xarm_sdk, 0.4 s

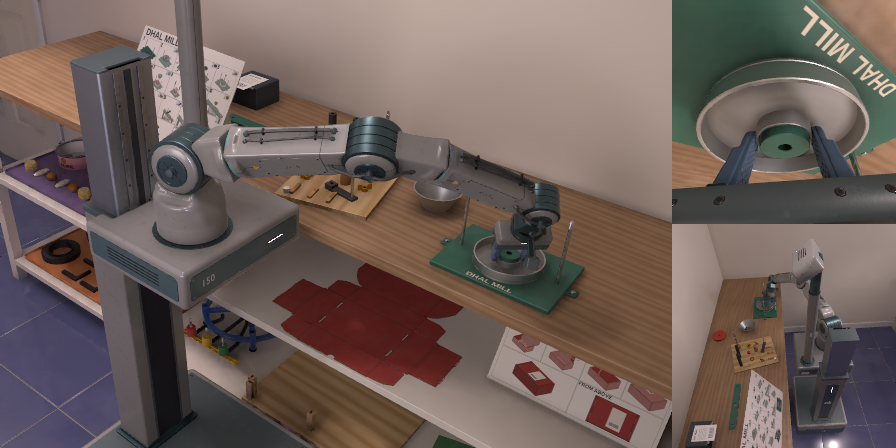R 581 437 36, -32 38 -87, -76 -65 0, 55. Base. Camera 1051 -855 929, -50 68 -53, 79 61 4
arm.set_servo_cartesian([581.3, 436.6, 35.9, -179.9, 30.0, -49.4])
arm.set_gripper_position(423)
base.move(0.0, 0.0, 0.0)

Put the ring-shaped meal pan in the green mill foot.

arm.set_servo_cartesian([580.4, 437.0, 35.7, -180.3, 29.6, -49.6])
arm.set_gripper_position(508)
